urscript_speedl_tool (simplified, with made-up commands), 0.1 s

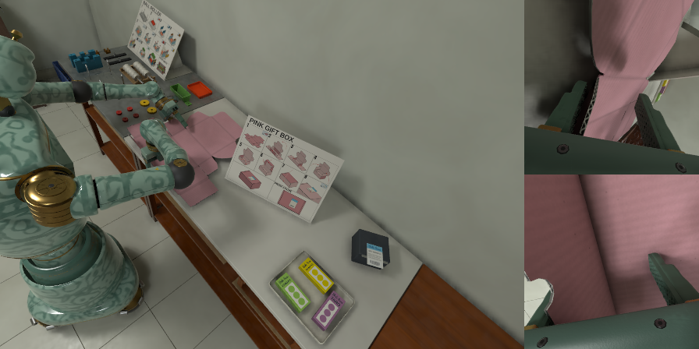R -284 964 786, 0 100 -1, 73 0 68, 80. L -228 937 1017, 71 52 -48, 43 -85 -30, 56. Base. Camera 981, 13 76 63, 99 -17 0

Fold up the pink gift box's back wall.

right: speedl(in_tool([0.000, 0.000, 0.000, 0.00, 0.00, 0.00]), a=5)
right: rq_move(69)
left: speedl(in_tool([0.000, 0.000, 0.000, 0.00, 0.00, 0.00]), a=5)
left: rq_move(128)
set_base([0.000, 0.000, 0.00])
